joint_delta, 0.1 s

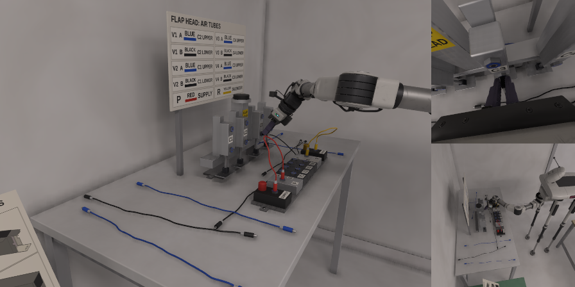R joints -31 98 98 89 115 65 -67, 921 -129 993, 59 0 -81, 1 -100 0, 11. Torso joints 687. Base. Camera 454 1015 1300, 51 -81 -28, -85 -53 1

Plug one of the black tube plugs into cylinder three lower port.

R500500500499499501501518 B500500500
